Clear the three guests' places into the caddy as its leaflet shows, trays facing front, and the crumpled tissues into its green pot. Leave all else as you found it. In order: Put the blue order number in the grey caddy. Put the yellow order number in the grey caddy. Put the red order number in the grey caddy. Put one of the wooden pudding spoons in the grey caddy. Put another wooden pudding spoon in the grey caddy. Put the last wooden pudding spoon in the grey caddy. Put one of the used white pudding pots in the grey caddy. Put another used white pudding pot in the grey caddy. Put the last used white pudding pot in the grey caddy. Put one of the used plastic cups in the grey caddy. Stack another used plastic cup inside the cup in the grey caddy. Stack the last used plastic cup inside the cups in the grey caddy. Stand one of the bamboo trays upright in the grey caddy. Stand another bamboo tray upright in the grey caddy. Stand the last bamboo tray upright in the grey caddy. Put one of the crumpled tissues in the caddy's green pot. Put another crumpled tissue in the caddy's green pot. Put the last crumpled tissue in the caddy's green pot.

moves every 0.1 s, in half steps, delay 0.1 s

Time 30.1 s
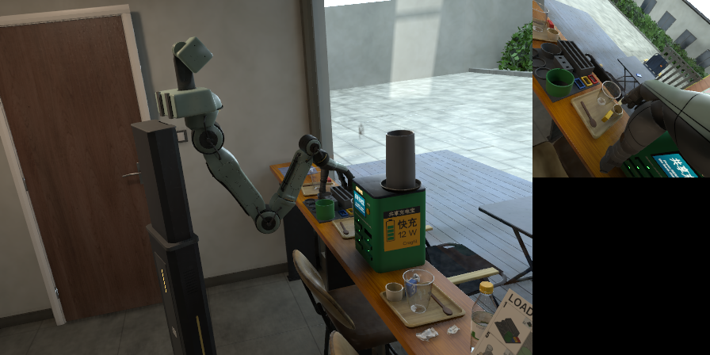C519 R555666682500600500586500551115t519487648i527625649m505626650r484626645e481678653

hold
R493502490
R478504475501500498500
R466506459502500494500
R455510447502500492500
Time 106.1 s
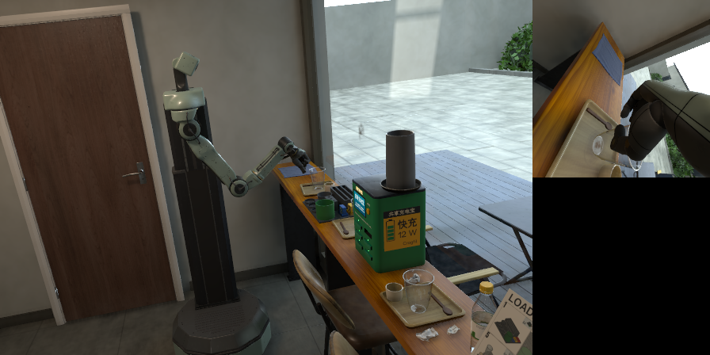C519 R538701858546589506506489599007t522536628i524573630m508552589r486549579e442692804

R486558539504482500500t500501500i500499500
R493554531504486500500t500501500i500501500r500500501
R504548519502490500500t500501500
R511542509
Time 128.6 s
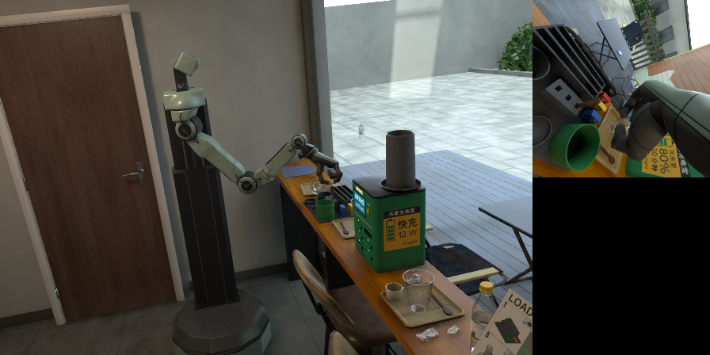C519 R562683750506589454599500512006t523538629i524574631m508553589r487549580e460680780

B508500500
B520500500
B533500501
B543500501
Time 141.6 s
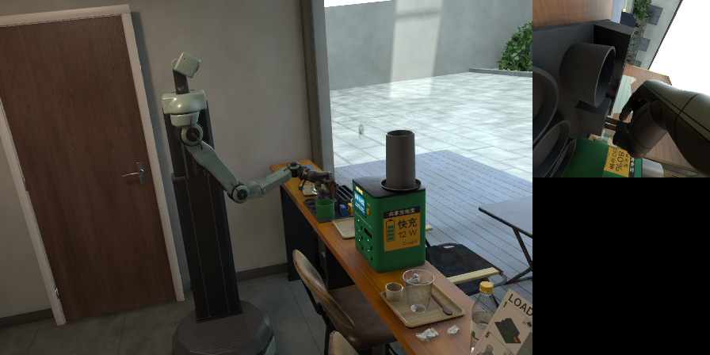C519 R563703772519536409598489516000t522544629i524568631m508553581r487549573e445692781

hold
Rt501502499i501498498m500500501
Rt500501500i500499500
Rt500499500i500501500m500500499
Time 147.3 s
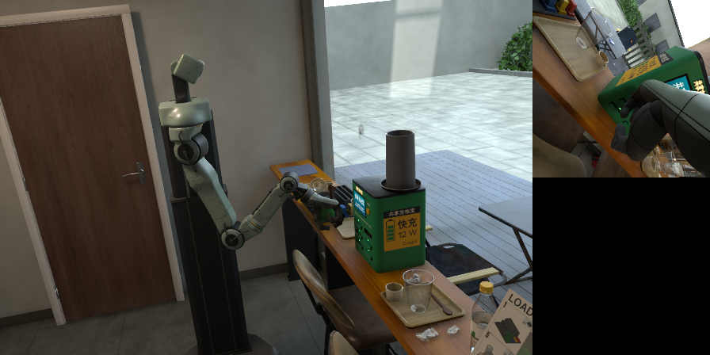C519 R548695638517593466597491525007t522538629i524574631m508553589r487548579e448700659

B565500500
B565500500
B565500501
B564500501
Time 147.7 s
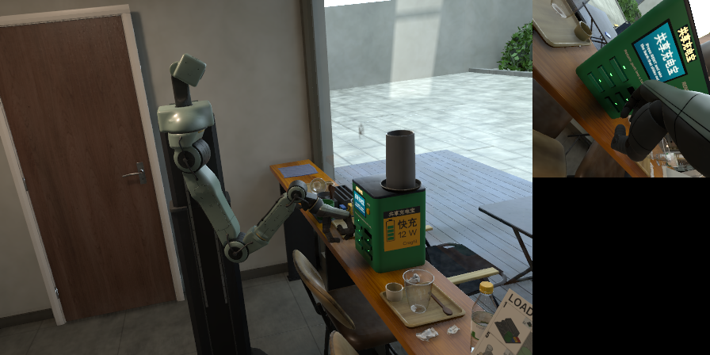C519 R553695613517593466597491525007t522538629i524574631m508553589r487548579e453700630

B562500500
B560500500
B559500501
B557500501
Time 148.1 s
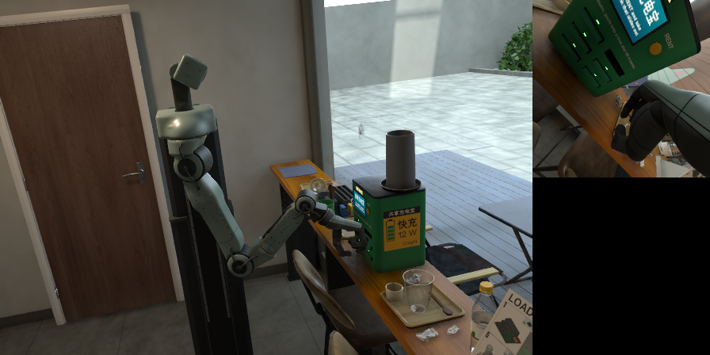C519 R558695586517593466596491525007t522538629i524574631m508553589r487548579e458700603

B554500500
B551500500
B549500501
B546500501
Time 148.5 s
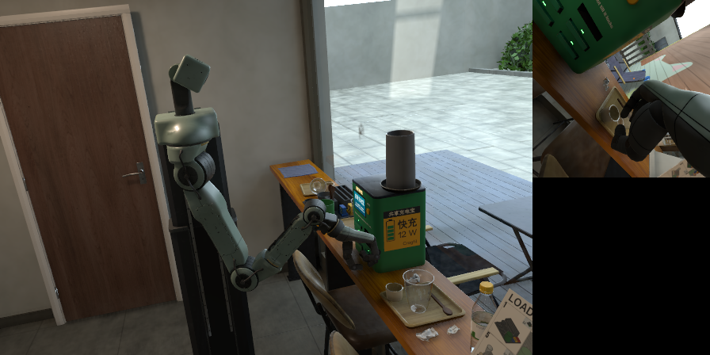C519 R563695562517593466596491525007t522538629i524574631m508553589r487548579e462700580

B542500500
B538500500
B534500500
B529500500
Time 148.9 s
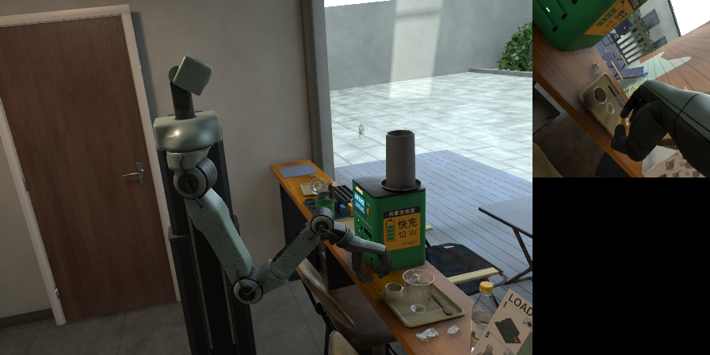C519 R566695543517593466596491525007t522538629i524574631m508553589r487548579e465700563

B525500500
B521500500
B517500500
B512500500
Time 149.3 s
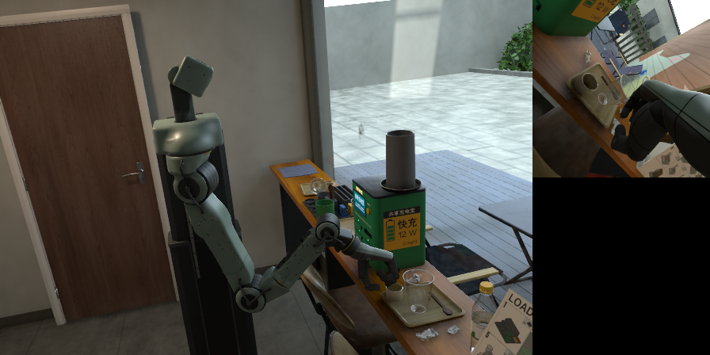C519 R568695533517593466596491525007t522538629i524574631m508553589r487548579e467700554

B507500500
hold
hold
hold
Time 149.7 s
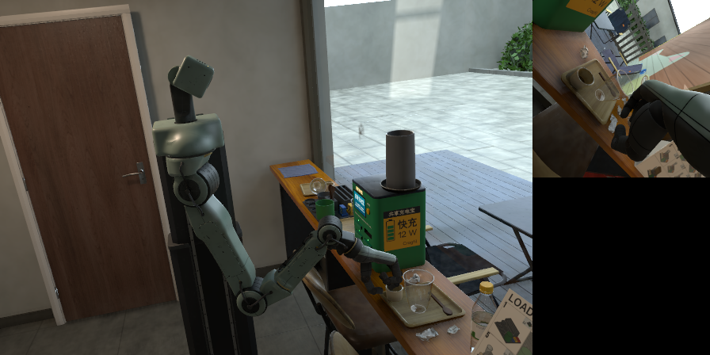C519 R568695532517593466596491525007t522538629i524574631m508553589r487548579e467700552

hold
hold
R517492496506500503500
R533484494514498504500
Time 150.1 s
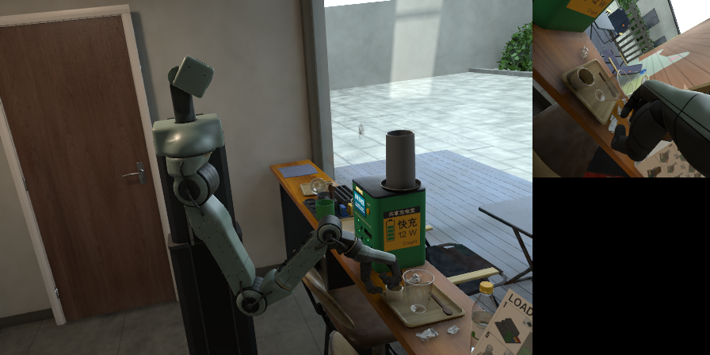C519 R569695532517593467596492525007t522538629i524574631m508553589r487548579e470699551

R545480491519496506500
R556478488523496509500
R570478486527498509500
R580482485529496509500
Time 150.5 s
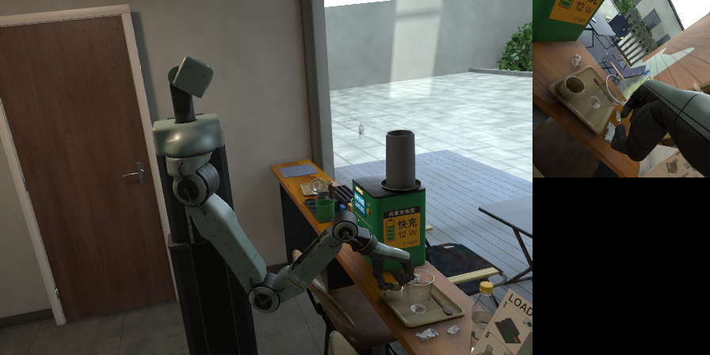C519 R580691530512598482596493526007t522538629i524574631m508553589r487548579e485691544

R582492485527496507500
R580502487525498507500
R578512491525498507500
R570528504526498505500
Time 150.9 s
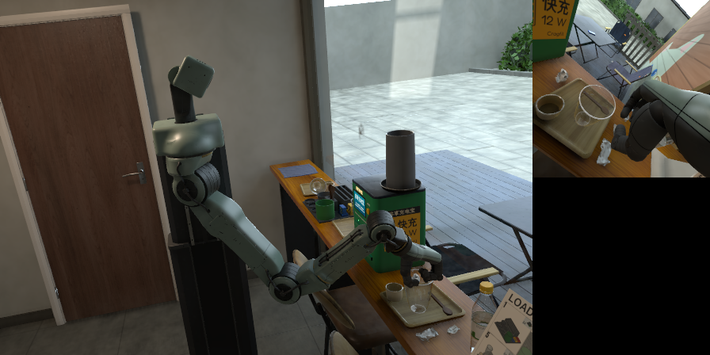C519 R598690528504600503596495527007t522538629i524574631m508553589r487548579e500679536

R561542515526498503500
R556550522526498503500
R547558529526500505500
R538566536524500505500
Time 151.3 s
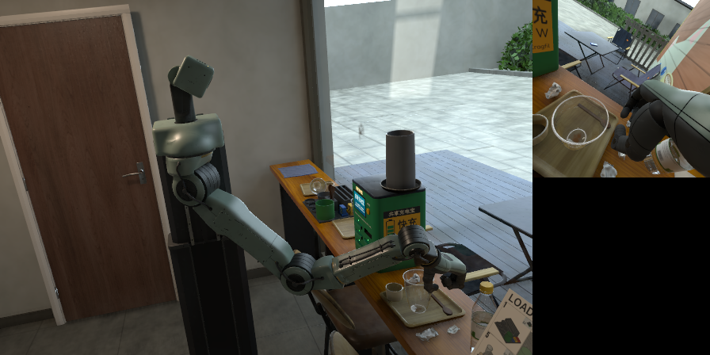C519 R611699533499597523596495528007t522538629i524574631m508553589r487548579e508671533

R528566535520498502500
R517560530514500502500
R507552523
R500540518502500498500
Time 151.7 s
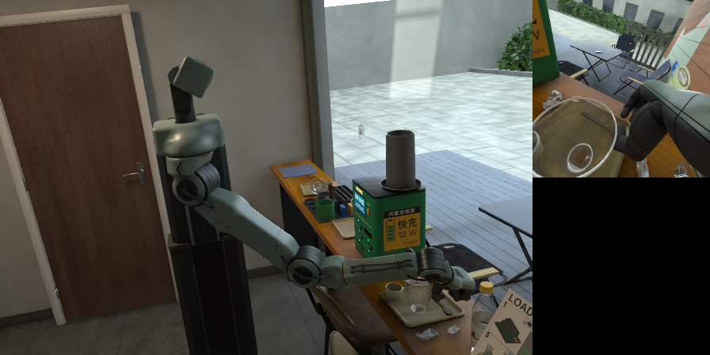C519 R616712540495593536596495528007t522538629i524574631m508553589r487548579e510668534

R499522510
hold
hold
R498502500
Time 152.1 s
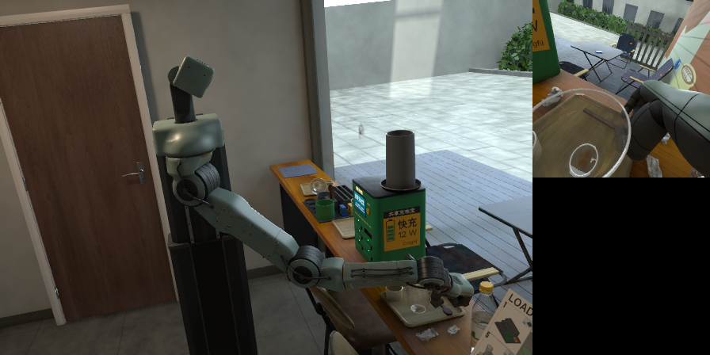C519 R617716542495593536596494529007t522538629i524574631m508553589r487548579e510668534

R497512506
R499522510
R499524510
R497522508
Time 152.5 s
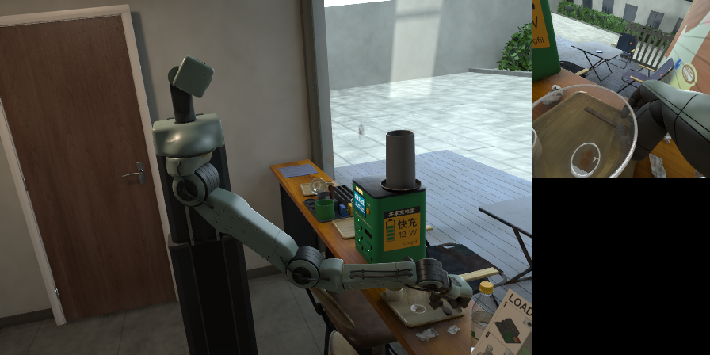C519 R616720543495593536596494529007t522538629i524574631m508553589r487548579e509669535

R497518508
R499512506
R500506502
hold
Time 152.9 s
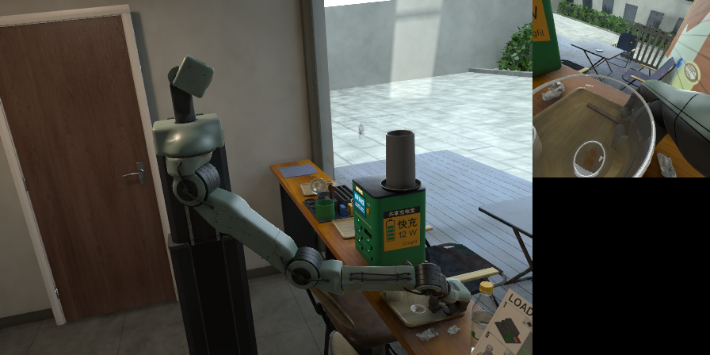C519 R616723545495593536596494529007t522538629i524574630m508553589r487548579e509670536

Ri500501500
hold
Rt500502499i500499500
Rt500505500i500496501
Rt500505500
Ri500495500
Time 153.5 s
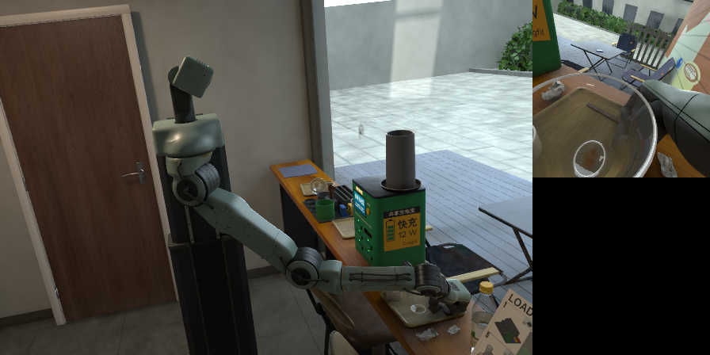C519 R616723545496593536596493529002t522541629i524572631m508553589r487548579e509670536

Rt500503500i501494500
Ri501495500
Rt500499499i500499499
Rt500501498i500499498m500500499r500500499
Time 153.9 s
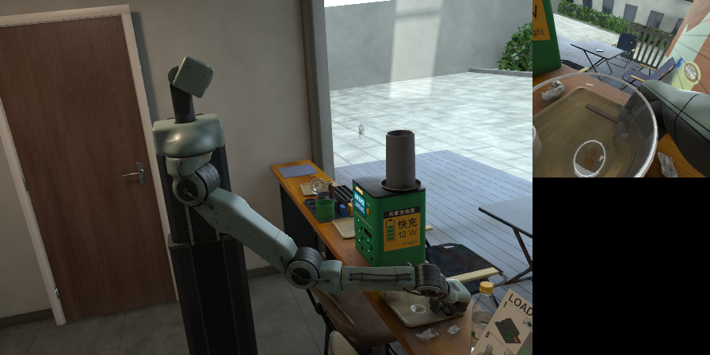C519 R616723545495593536596494529000t522543629i525568631m508553589r487548579e509670536

Rt500503498i500498498m500500496r500500496
hold
Rm500500496r500500496
Rt500501500m500500496r500500497
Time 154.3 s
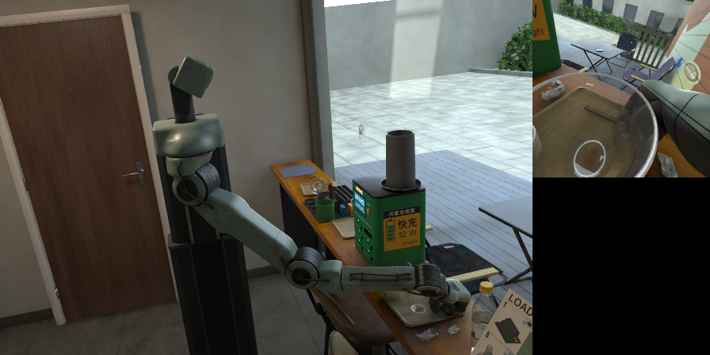C519 R616723545495593536596494529000t522543628i525568630m508553585r487548576e509670536

Ri500498500r500501497
R500498500
R501486494t500502499r500501500
R501470488
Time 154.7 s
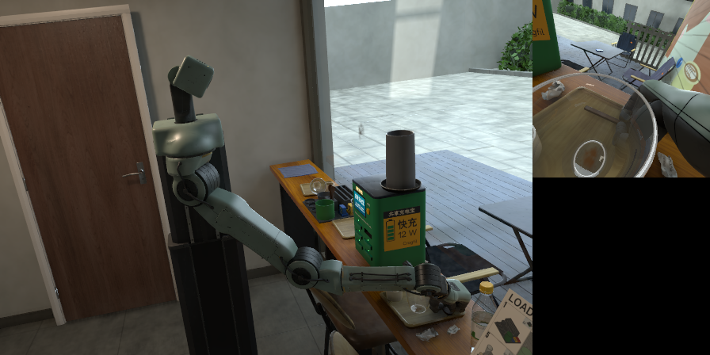C519 R616722544495593536596494529000t522543629i525567631m508553582r487549572e509670536

R502452482498500500500t500503499
R502442480496500500500t501503499
R504430482490500497500
R506420487482500496500i501498499
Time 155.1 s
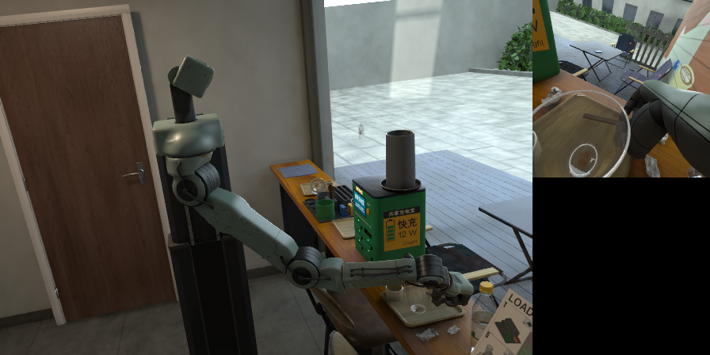C519 R617710540497595532596493528000t522543628i524567631m508553582r487550573e510669535

R505408491475502493500i501497498
R507396493469504490500m500500499r500500499
R505386494463504490500t500503499i500496498
R498380498459502489500m500500498r500501498
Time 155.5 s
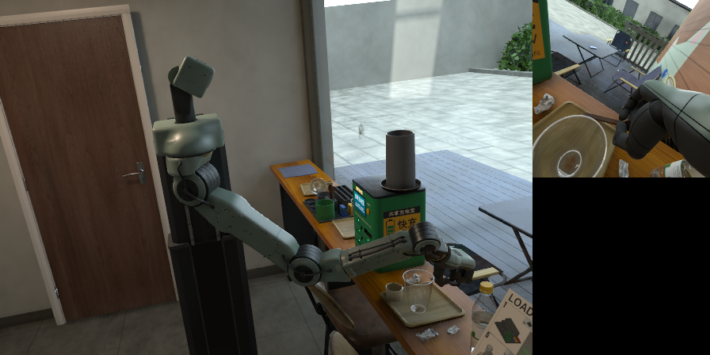C519 R618687537504599510596493527000t522543629i525567631m508553581r487550572e512667538

R482384502459502489500t501504498m500501498r500501498
R463394508461504490500m500501498r500501498
R444408514463504490500m500500498
R430422518465504490500
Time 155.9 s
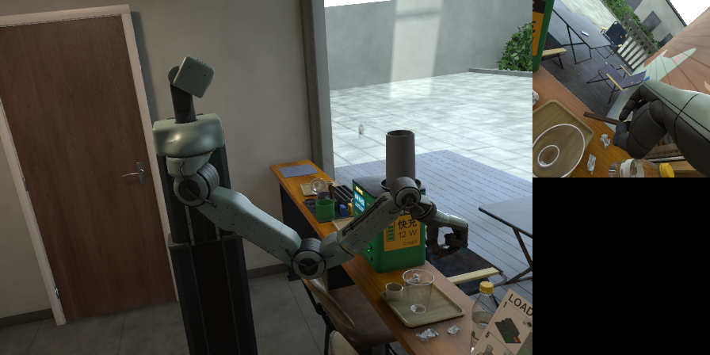C519 R611663537514597480596492527000t522543629i525567631m508554579r487551570e513668546

R421430521467504492500
R413438524468504494500
R413446526472504495500
R421454523476504497500
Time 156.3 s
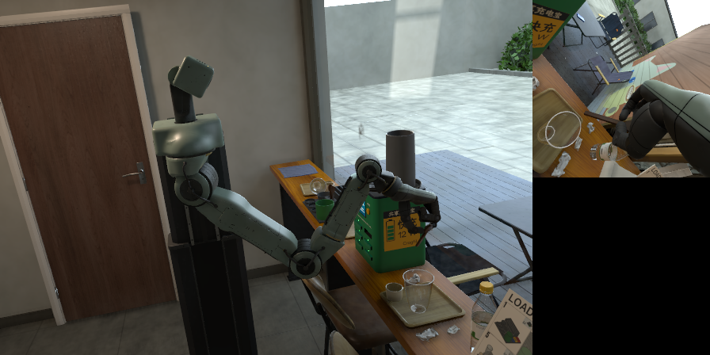C519 R593649541520589458596490526000t522543629i525567631m508553578r487551570e510673555

R434462519478504498500
R448470514482502498500
R465478510488502501500
R483490504494502501500
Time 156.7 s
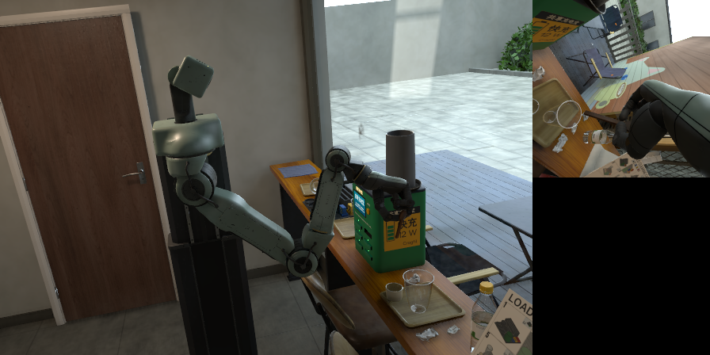C519 R582642543522582448596490525000t523543629i525567631m508553578r487551570e508674561

Rr500500499
Rt500502499i500498499m500500501r500499500
Rm500500502r500499502
Rm500500503
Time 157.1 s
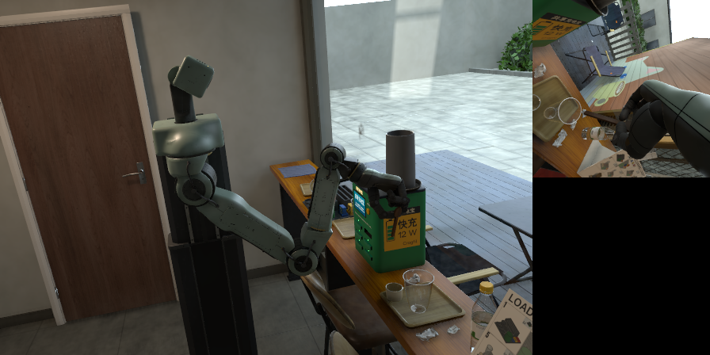C519 R580641544522581446596491525000t522543629i525567631m508553578r487550570e508674562

Rr500500502 B497500500
B493500500
B488500500
B484500500
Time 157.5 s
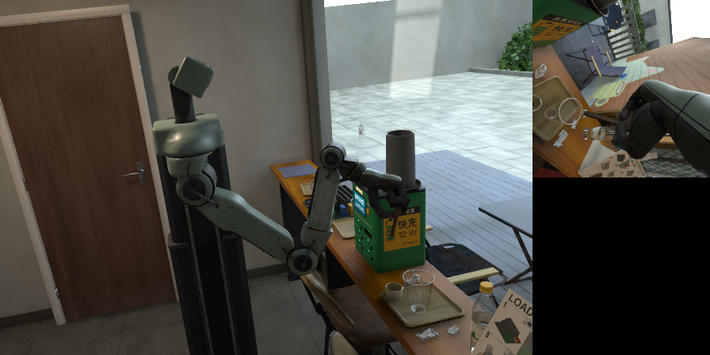C519 R580641545521582446596491525000t522543629i525567631m508553581r487550572e508674565

B480500500
B476500500
B471500500
B468500500
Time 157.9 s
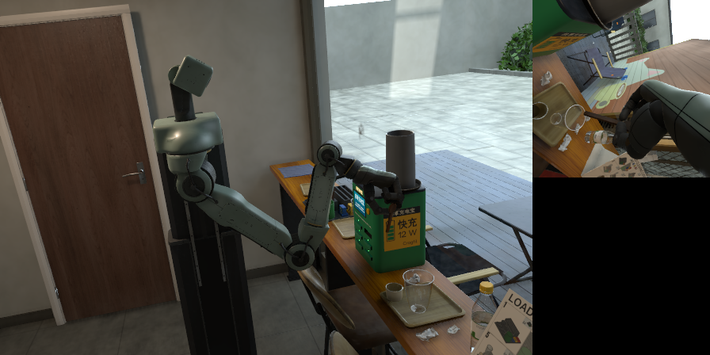C519 R578641557521582446596491525000t522543629i525567631m508553581r487550572e506674575

B464500500
B461500500
B458500500
B454500500
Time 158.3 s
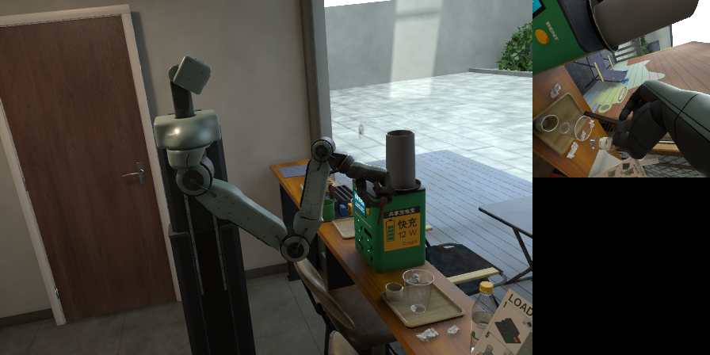C519 R575641571521581446596491525000t522543629i525567631m508553581r487550572e503674592

B451500500
B448500500
B446500500
B444500500
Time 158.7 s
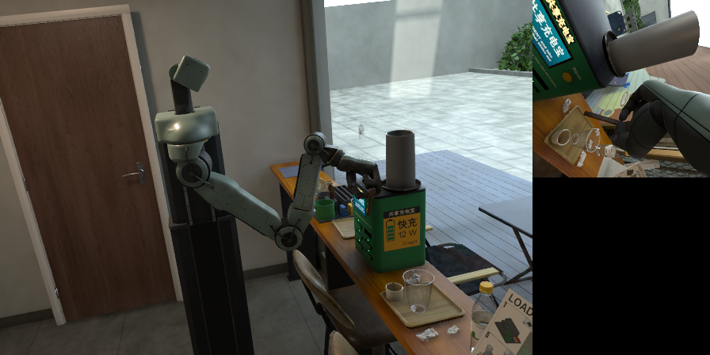C519 R571641597521581446596491525000t522543629i525567631m508553581r487550572e499674615

B441500500
B439500500
B438500500
B437500500
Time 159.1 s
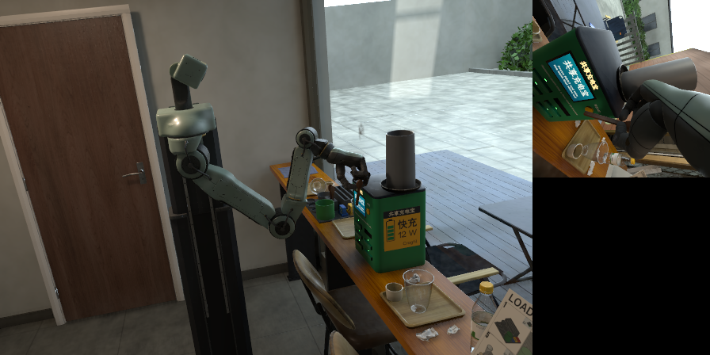C519 R566641620521581446596491525000t522543629i525567631m508553581r487550572e494674641

B436500500
B435500500
B434500500
B434500500
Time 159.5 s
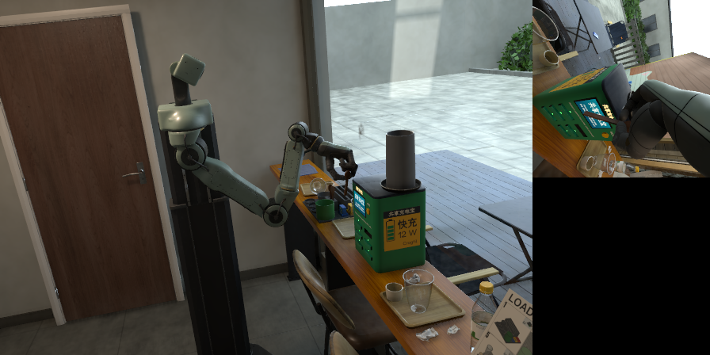C519 R561641648521581446596491525000t522543629i525567631m508553581r487550572e488674670

B434500500
B434500500
B436500500
B437500500
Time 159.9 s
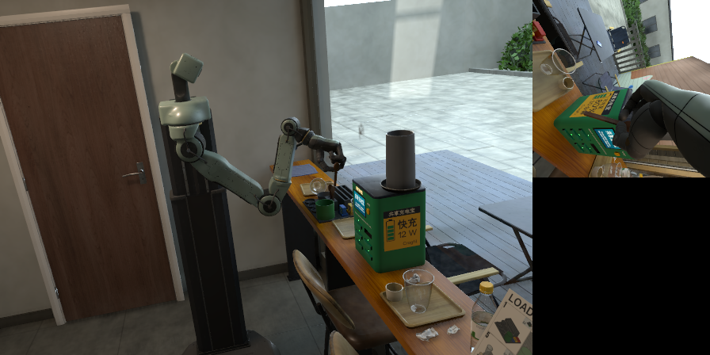C519 R556641677521581446596491525000t522543629i525567631m508553581r487550572e483674699

R500500500 B437500500
B439500500
B441500500
B442500500
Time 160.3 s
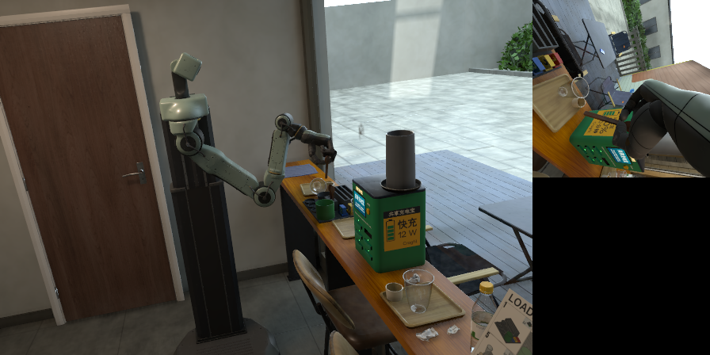C519 R550641705521581446596491525000t522543629i525567631m508553581r487550572e478674726

B444500500
B448500500
B450500500
B453500500
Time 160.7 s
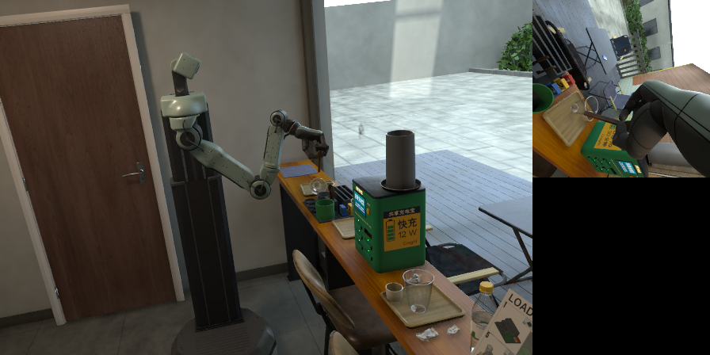C519 R546641731521581446596491525000t522543629i525567631m508553581r487550572e474674749

B456500500
B459500501
B462500500
B466500500
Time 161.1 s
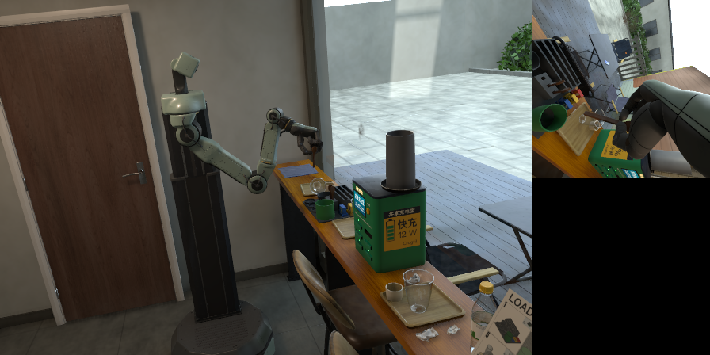C519 R542641748522581446596491525000t522543629i525567631m508553581r487550572e470674768

B471500500
B475500500
B478500500
B482500500
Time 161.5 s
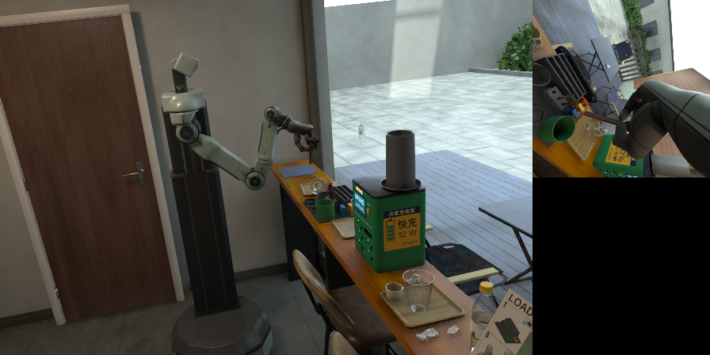C519 R540641761521581446596491525000t522543629i525567631m508553581r487550572e468674779

B486500500
B491500500
B495500500
hold
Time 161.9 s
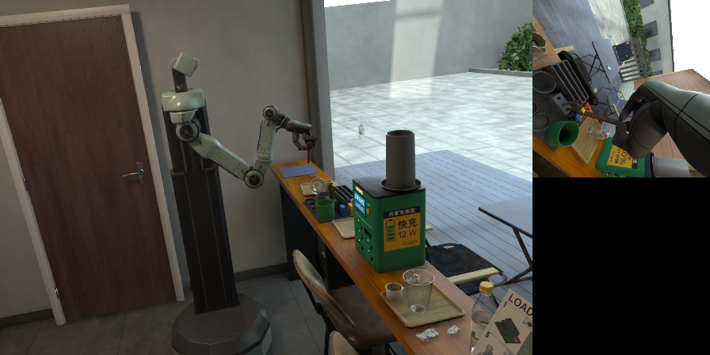C519 R539641766522581446596491525000t522543629i525567631m508553581r487550572e467674784

hold
hold
hold
R509516507494502499500
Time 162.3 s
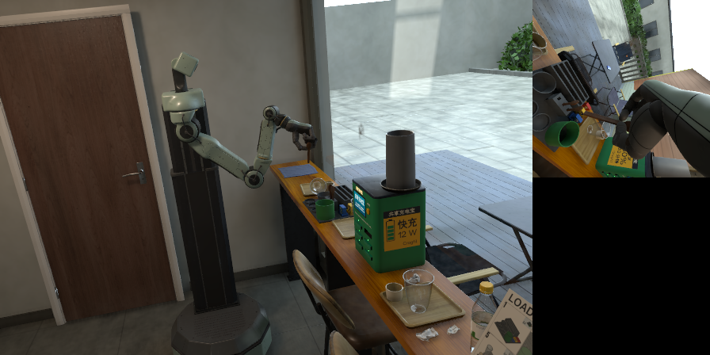C519 R539641766521581446596491525000t522543629i525567631m508553581r487550572e467674784

R521534514486502498500
R530550521482502498500
R537560526478504498500
R545572529472506495500i501497498m500500501r500500501
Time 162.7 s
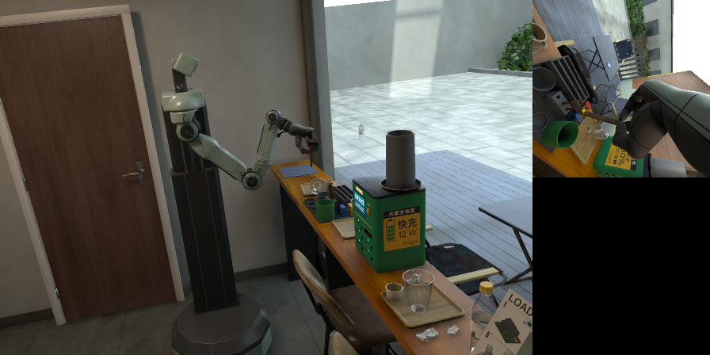C519 R544649768521575438597493524000t522543629i525567631m508553581r487550572e460680789

R549580532470506495500t501503499i501496498
R549580534470504495500m500500499r500500499
R547576531470502495500t501504499m500500498r500500498
R541572527474502495500m500500497r500501497
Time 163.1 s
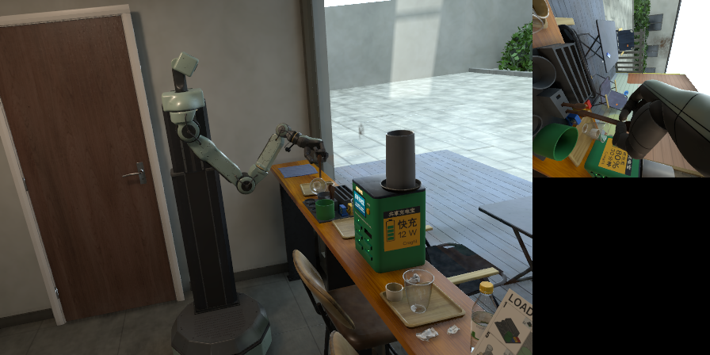C519 R556667775519557420598495520000t523543629i525566631m508553580r487550572e452686795

R534566524478502496500
R523558515486502496500
R511554507492500497500
R504544502
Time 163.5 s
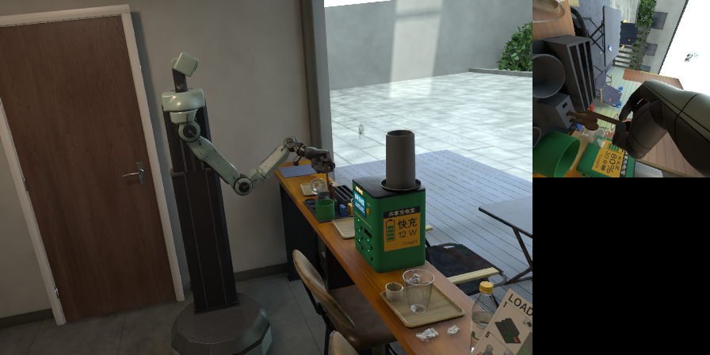C519 R562679778518548414598496518000t523543629i525567631m508553579r487551570e448688797

R500534500
R500516500t500503498i500498499m500500501r500499501
R498506500m500500502r500499502
hold
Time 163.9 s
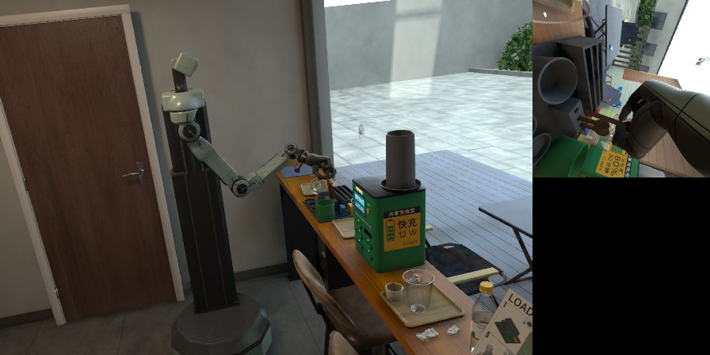C519 R562685778519547414598495519000t523543629i525567631m508553579r487550570e446689797

R500500500m500500502r500500502
R500500500
R500504500502504502500
R500508502502508504500
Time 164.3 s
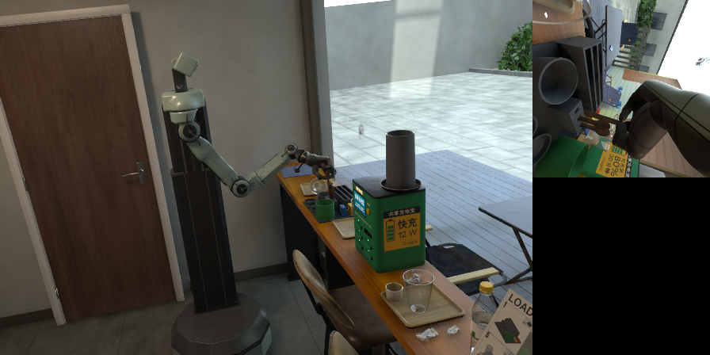C519 R562685778519547414598495519000t522543629i525567631m508553581r487550572e447689797

R502508502502510504500
R504510502501510506500
R502508500501510506500
R500506500
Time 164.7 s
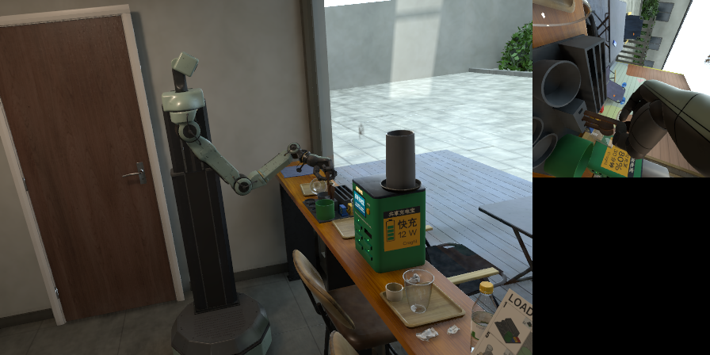C519 R562688779509549413599500510000t522543629i525567631m508553581r487550573e450686799

R500502502500504500500
R498502502500502500500
hold
R500500498
